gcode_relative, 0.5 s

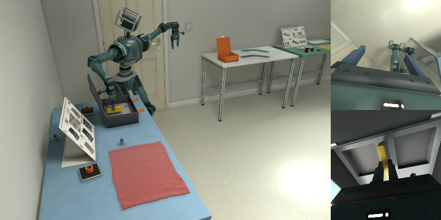R 314 -671 82, 1 0 -100, -71 70 -1, 13. L 362 334 334, 0 0 -100, 0 -100 0, 110. Base. Camera 1495 -2017 945, -42 78 -46, 89 46 -3

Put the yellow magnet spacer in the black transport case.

T1 G91 G1 X-0.4 Y1.5 Z-3.2 A0.0 B0.0 C0.0 S0.0
